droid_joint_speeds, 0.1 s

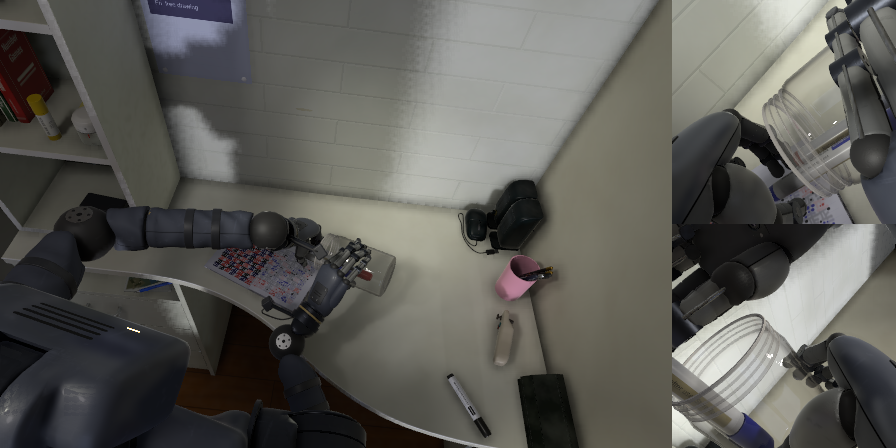R joints -6 13 -24 114 -97 -61 71, 505 -273 140, 68 -69 -27, 37 -1 93, 93, tips 14 -10 124, 21 101 126, 4 96 126, -13 95 122, -27 95 107. L joints 79 0 -92 81 49 -63 68, 543 -170 97, -5 -10 -99, -91 41 0, 26, tips 15 -27 124, 24 -67 125, 6 -68 125, -10 -41 66, -21 -39 60. Torso joints 627. Camera -19 -201 957, 61 -2 -79, 8 -99 9

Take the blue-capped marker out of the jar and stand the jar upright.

[0.00, 0.00, 0.00, 0.00, 0.00, 0.00, 0.00, 0.19, 0.000, 0.000, 0.000, 0.000, 0.000, 0.000, 0.000, 0.000, 0.000, 0.000, 0.000, 0.000, 0.000, 0.000, 0.000, -0.01, -0.02, 0.00, -0.02, -0.01, 0.00, 0.00, 0.79, 0.000, -0.049, 0.000, 0.000, 0.051, 0.000, 0.000, 0.042, 0.000, 0.000, 0.000, 0.000, 0.000, 0.000, 0.000, 0.000]
